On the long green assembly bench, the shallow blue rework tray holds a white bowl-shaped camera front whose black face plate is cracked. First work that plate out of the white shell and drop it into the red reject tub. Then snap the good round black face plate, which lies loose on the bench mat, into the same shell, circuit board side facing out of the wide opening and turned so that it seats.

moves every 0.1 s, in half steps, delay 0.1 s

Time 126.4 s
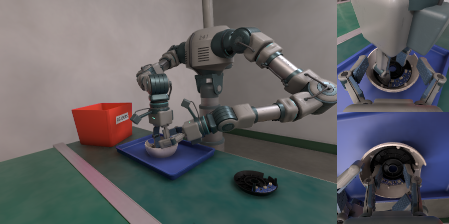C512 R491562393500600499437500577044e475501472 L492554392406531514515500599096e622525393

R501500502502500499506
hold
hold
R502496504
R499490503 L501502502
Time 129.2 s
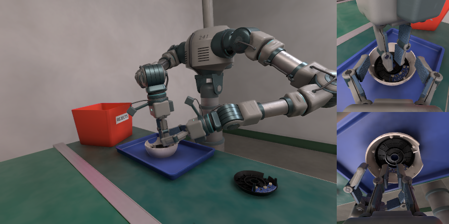C512 R493555393513599500474503596017e474500472 L495552392407531520521500598090e624518387

R507498501503548488500
R507498501503546488500e507518506
R504498500503542488500
R504498500502534490500
R503498501501524493500
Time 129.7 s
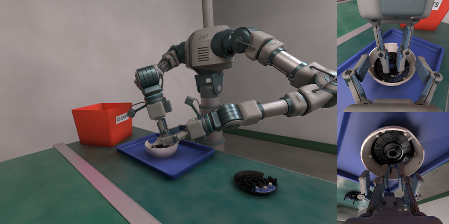C512 R495555392524597496516500599017e474505475 L495552392407531520521500598090e624519388

hold
hold
R502496504498500501500
hold
R502498504500500500500
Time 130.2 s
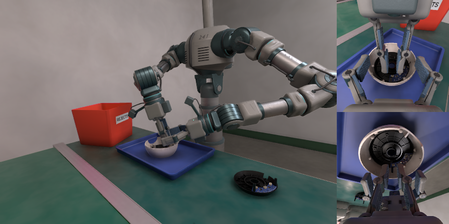C512 R495555392525597494523500597017e474505476 L495552392407531520521500598090e624519388

hold
hold
R501498502 L501500502
R503502501 L501504502
R505506502 L501508502
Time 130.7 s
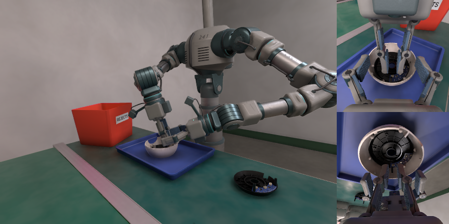C512 R495555392525597494523500597017e474505475 L495552392407531520521500598090e624519388

R507508501 L499510503
R506508499 L499512503
R506508499 L499516503
R504508500 L501520502
R502506499 L501522502
